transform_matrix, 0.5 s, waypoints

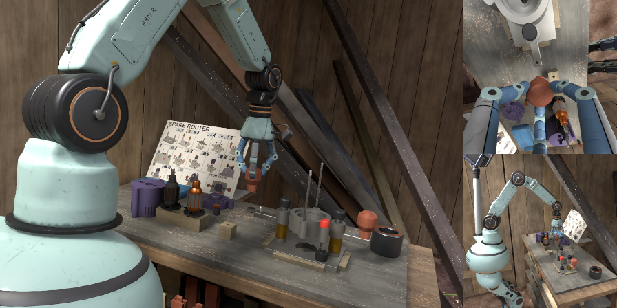R 408 -252 204, 1 1 -100, -51 86 0, 36, tips 0 -26 146, 22 13 146, -23 12 146. Base. Camera -543 -317 422, 97 13 -18, 15 -98 9
matrix: -0.862 -0.506 0.007 0.408 -0.506 0.862 0.007 -0.252 -0.009 0.003 -1.000 0.204; gripper: 0.036; thumb: 0.000 -0.026 0.146; index: 0.022 0.013 0.146; middle: -0.023 0.012 0.146
base: 0.000 0.000 0.000

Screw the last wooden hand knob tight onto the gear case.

matrix: -0.862 -0.506 0.004 0.398 -0.506 0.862 0.001 -0.283 -0.004 -0.001 -1.000 0.173; gripper: 0.021; thumb: 0.000 -0.009 0.138; index: 0.000 0.000 0.134; middle: -0.001 0.000 0.134
